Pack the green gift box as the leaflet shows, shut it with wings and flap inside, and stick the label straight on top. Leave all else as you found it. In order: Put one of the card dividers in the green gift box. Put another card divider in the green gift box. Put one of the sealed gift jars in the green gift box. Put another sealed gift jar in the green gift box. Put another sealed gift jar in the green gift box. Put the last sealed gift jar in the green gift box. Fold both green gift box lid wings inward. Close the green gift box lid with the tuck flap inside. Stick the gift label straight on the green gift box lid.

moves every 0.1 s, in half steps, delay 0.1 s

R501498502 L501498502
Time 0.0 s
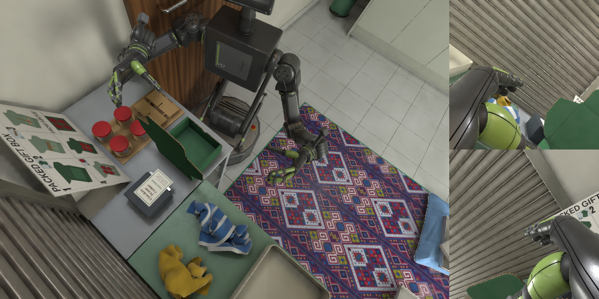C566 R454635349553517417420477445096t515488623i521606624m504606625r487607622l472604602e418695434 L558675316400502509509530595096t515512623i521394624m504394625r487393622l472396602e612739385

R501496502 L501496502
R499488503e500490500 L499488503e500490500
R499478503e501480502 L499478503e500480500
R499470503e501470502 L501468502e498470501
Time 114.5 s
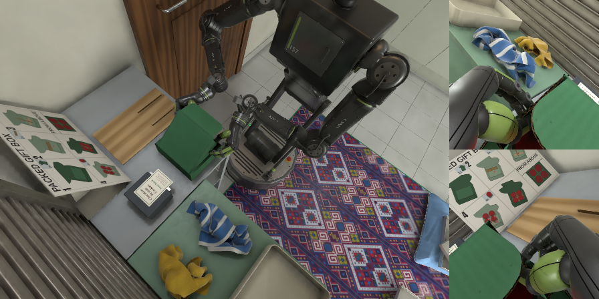C566 R477693360479542411402499522000t517540623i516556626m507545563r490543556l478541551e507668468 L508693333415542467464500593002t517459623i524442626m507443625r490457556l478458551e608684336

hold
R507506496
Rt501510497i502486495
Rt501503499i501496499
Rt500499500i500501500
Rt500496500i499503500
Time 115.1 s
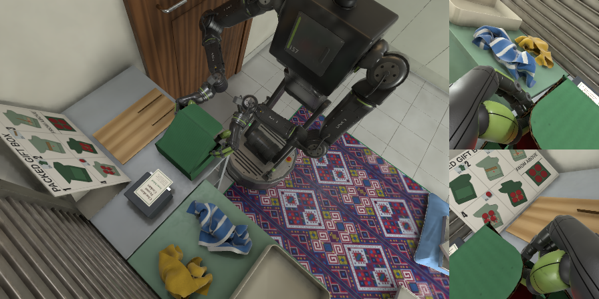C566 R477694360479542411402499522000t516538624i516557626m507545563r490543556l478541551e507668468 L508694333415542468464500593002t516459623i524442626m507443625r490457556l478458551e608684336

Rt500495500i499506499m500500501
Rt500489500i499510498m500500502r500499502l500499504
Rt499493500i499509498m500499507r500498506l500499503 Lm499506497
Rm500499505r500498504l501498506
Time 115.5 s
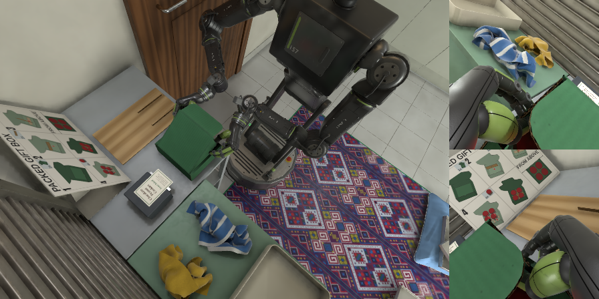C566 R478694360481542411402500521009t516531624i515565625m507545564r490543557l478541553e507668468 L508694333415542468464500593002t516459623i524442626m507444624r490457556l478458551e608684336

R507502502m500498505r500498506l501499504
R518502517t500500501i500498501m500498504r500499505l500500503e514490538
R531500532t500491501i500506501l500500502e527492554
R536498541m500500502e534490563
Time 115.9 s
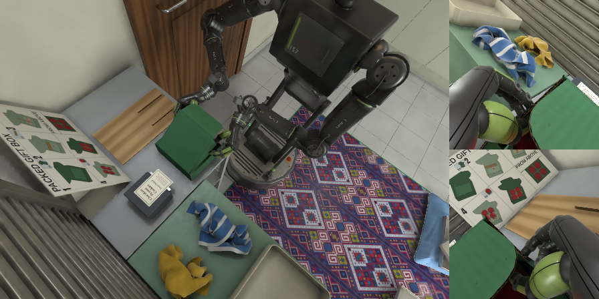C566 R480694363481543411402500521012t515528624i515569625m507542571r490540564l478540558e508668470 L508693333415542468464500593002t516459623i524442626m506444624r490457556l478458551e608684336

R528496544501498504500t500492500i500505500m499501502r500500501e533482567
R506488540506492513500m499502503r500500501l501500501e514462567
R484476536508488520500
R471468536512484524500
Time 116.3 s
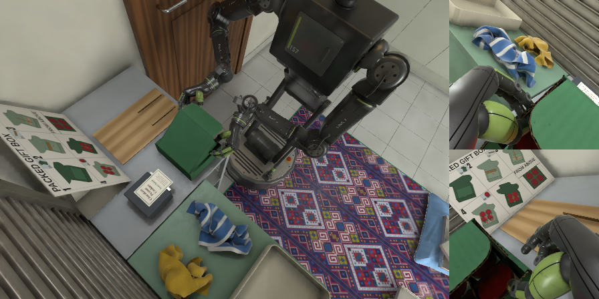C566 R483692372482544412402493517024t515520625i515575625m506543574r490540566l479539559e515667480 L508693333415542468464500593002t516459623i524442626m506444624r490457556l478458551e608684336

R469462535512482526500
R478456524513482527500 Li498511496m500505498
R490452509513482527500
R497452499513482527500
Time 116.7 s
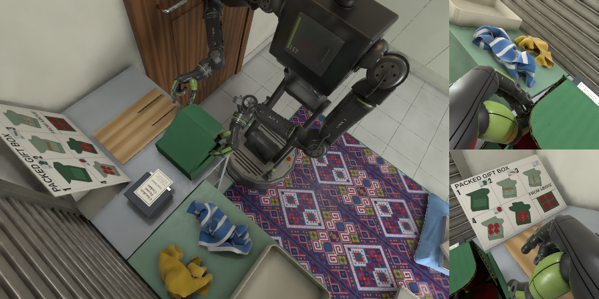C566 R478683379485549414404473501025t515519625i515575625m506543574r490540566l479539559e508652489 L508693333415542468464500593001t516459623i524442626m507444624r490457556l478458551e608684336

R500450492513482527500
R499450490513484527500
R501450489513484527500
R505454484513482527500
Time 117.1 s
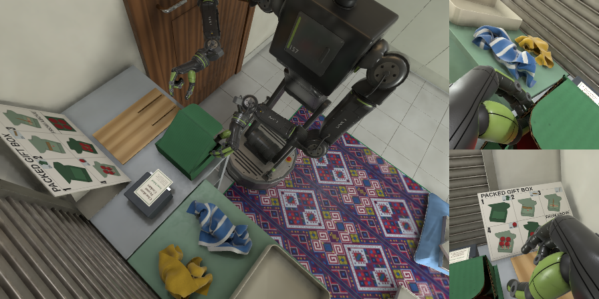C566 R477672379486555417412454485025t515519625i515575625m506543574r490540566l479539559e503640492 L508694333415542468464500593002t517459623i524442626m507444624r490457556l478458551e608684336

R512462477512482526500
R523474468512482526500
R536484460513482527500
R544490453511482528500
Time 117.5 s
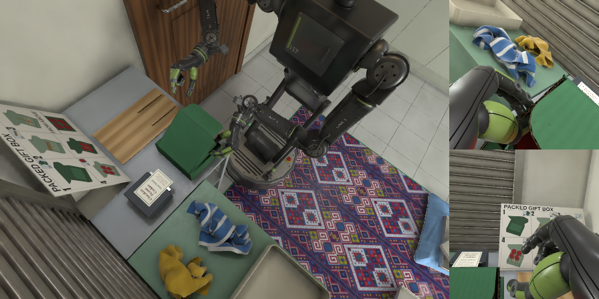C566 R480665374486560421427440467025t515519625i515575625m506543574r490540566l479539559e501635491 L508694333415542468464500593002t517459623i524442626m507444624r490457556l478458551e608684336

R549494447513484527500
R549496447513484527500
R549496447512482526500
R547498450512484524500
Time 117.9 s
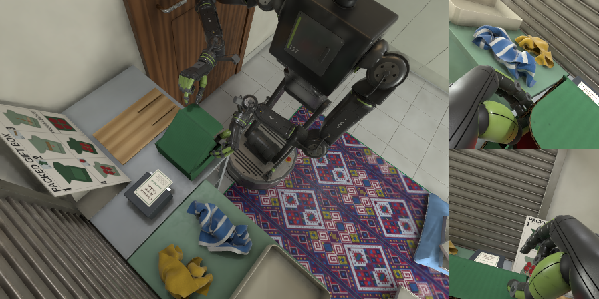C566 R490664365484565425446431452025t515519625i515575625m506543574r490540566l479539559e500644485 L508694333415542468464500593002t517459623i524442626m507444624r490457556l478458551e608684336

R546502452508488520500
R541510456505492511500e498516480
R532514463e500514487
R518510478501500502500e504502505
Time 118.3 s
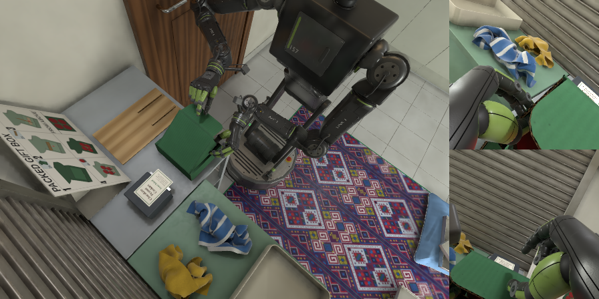C566 R499666355483567428459429443025t515519625i515575625m506543574r490540566l479539559e498653475 L508694333415542468464500593002t517459623i524442626m507444624r490457556l478458551e608684336

hold
Li498512495m499504498
hold
hold
hold
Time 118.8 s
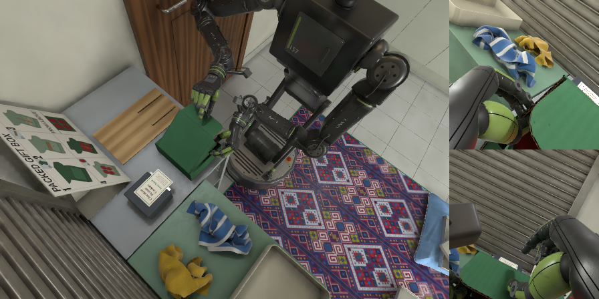C566 R501667354482567428459428443025t515519625i515575625m506543574r490540566l479539559e498655472 L508693333415542468464500593001t517460623i525442625m506444624r490457556l478458551e608684336

hold
R503502495
hold
R503500497
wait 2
R503504495
R503510489 Lm500503499
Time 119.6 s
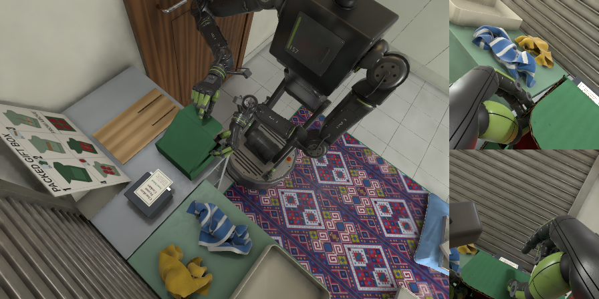C566 R501667354482567428459428443025t515519625i515575625m506543574r490540566l479539559e498656472 L508693333415542468464500593001t517460623i525442625m506444624r490457556l478458551e608684336

R503510489 Lt500494498i498505498m500501500
Lt500501500i500499500m500499500
Lt500502500i500498500m500498500
Lt500504500i501496500m500495500
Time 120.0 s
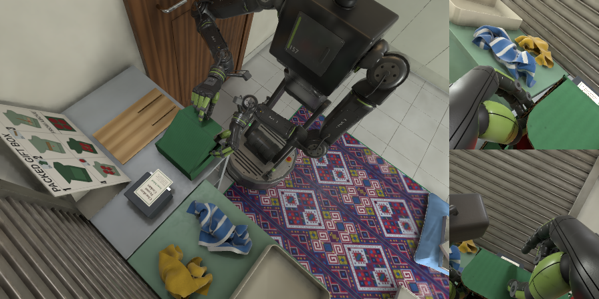C566 R501668353482567428459428443025t515520624i515575625m506543574r490540566l479539559e498657471 L508694333415542468464500593003t516460623i524441625m507443624r490457556l478458551e608684336

Lt500510501i500493500m500491501r500502502l500501502
Lt499510501i500493500m499490501r500501504l500501503
Li499494500m499489502r500503504l501503504
Lt499504500i499499500m499491502r500501506l501501505
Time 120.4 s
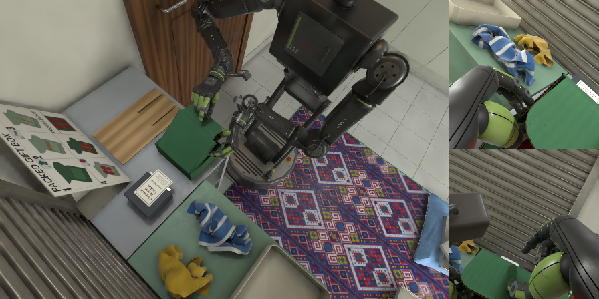C566 R501668353482567428459428443025t515520624i515575625m506543574r490540566l479539559e498657471 L508694334415542469465500594017t516468624i525434625m507438624r490458558l478459552e608684336

Rt500499500 Lm499492502r500501503
Lr500500502l500500503
L514502510m500502500r500500502
L527500527t500503500i500498500m501502499l500500502
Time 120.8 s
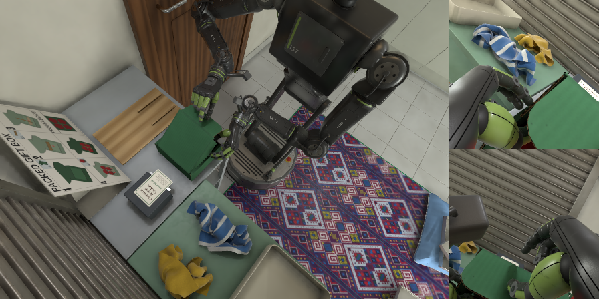C566 R501668352482567428459428443025t515520624i515575625m506543574r490540566l479539559e498657471 L508694334415543469465499594026t515472624i524433625m505429626r490460563l478460557e608684336

L538500536500502500500t500515500i500486500m501490499r500500502
L544498533500504500500t500526501i500475500m501477500r500500502
L550492507499510496500t500523500m500479500l501500501e529512512
L555480475498520492500e548504479
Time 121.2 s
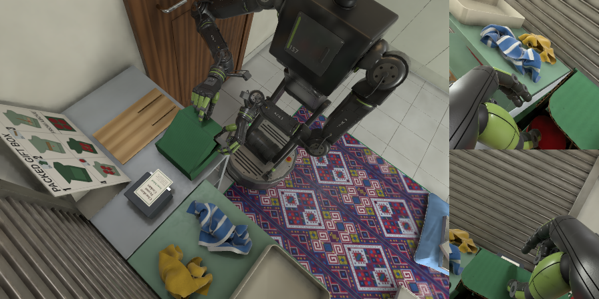C566 R501668353482567428459428443025t515519624i515575625m506543574r490540566l479539559e498657471 L515694341415543470467499594049t515485625i524421626m507420625r490460565l478461559e613687338

L554474452497528490500e554488444
L548474445495532491500e550474426
L530482449495534491500
L505492456495534489500
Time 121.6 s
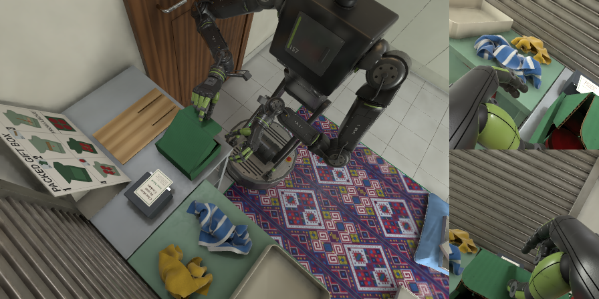C566 R501668352482567428459428443025t515519624i515575625m506543574r490540566l479539559e498657471 L526688333413548486486503599076t515499624i524408625m506408625r490460566l479461560e630684324

L488498460495534489500
L480504462496536489500
L479506460496536489500e488456447
L478506463496534489500e480454450
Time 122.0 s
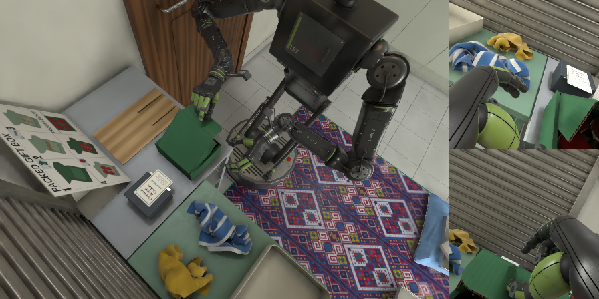C566 R501668353482567428459428443025t515519624i515575625m506543574r490540566l479539559e498657471 L524687325417555507513507599076t515499624i524408625m506408625r490460566l479461560e637674310

L478506463495534489500
L478504463495536489500
L478504463496536487500
L477506465496534487500
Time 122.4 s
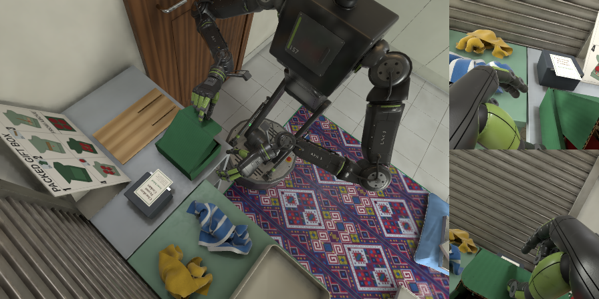C566 R501668352482567428459428443025t515519624i515575625m506543574r490540566l479539559e498657471 L519689318427563526540508591076t515499624i524408625m506408625r490460566l479461560e639662298

L475506466496534489500
L475506466496536489500
L472508471495536489500e433428466
L470512476495536489500
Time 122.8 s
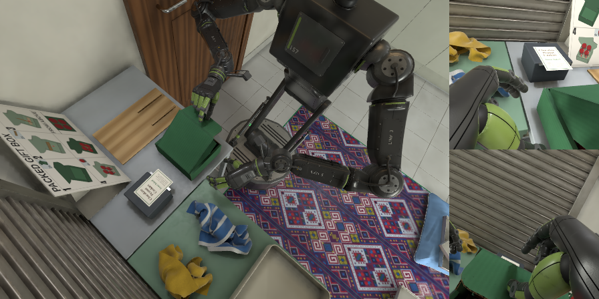C566 R501668352482567428459428443025t515519624i515575625m506543574r490540566l479539559e498657471 L514690311442570542563506577076t515499624i524408625m506408625r490460566l479461560e634649290

L470514484496530489500
L476512489497524490500
L478514496498522492500
L476514497498520494500e391408513
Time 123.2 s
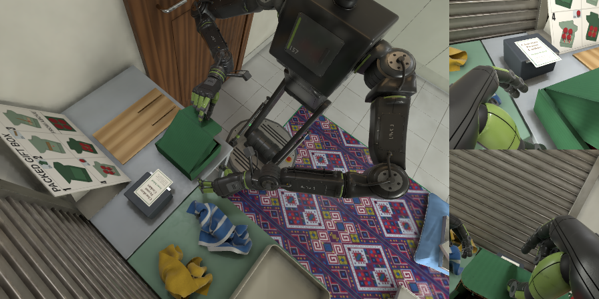C566 R500668352482567428459428443025t515519624i515575625m506543574r490540566l479539559e498657471 L507693308458575551580503560076t515499624i524408625m506408625r490460566l479461560e621632285

L479514498498516494500e381396528
L486508490496512495500e393408541
L491508486496512495500e414450541
L490508488498510494500e438476536
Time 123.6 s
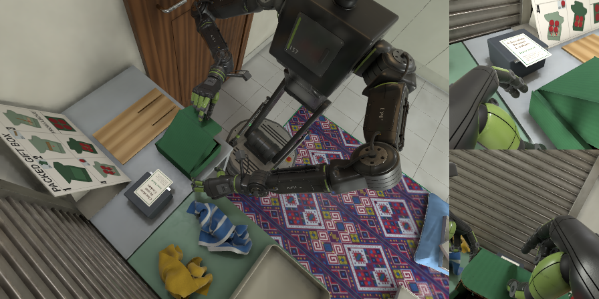C566 R500668353482567428459428443025t515519624i515575625m506543574r490540566l479539559e498657471 L503695308468577555587501550076t515499624i524408625m506408625r490460566l479461560e600611289

Rt499499500 L490510495499510496500e447494531
L483510499499516496500e446506534
L473518502498522492500e437524540
L470524511498520492500e440532542
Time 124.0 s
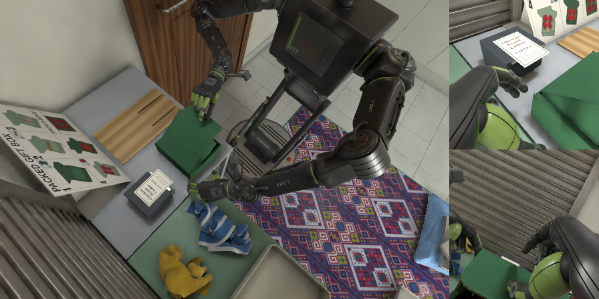C566 R501668352482567428459428443025t515519624i515575625m506543574r490540566l479539559e498657471 L500697306476579557591498540076t515499624i524408625m506408625r490460566l479461560e591609294

Re501482525 L474524525498512494500e451530538
L484518524
L497510511
hold
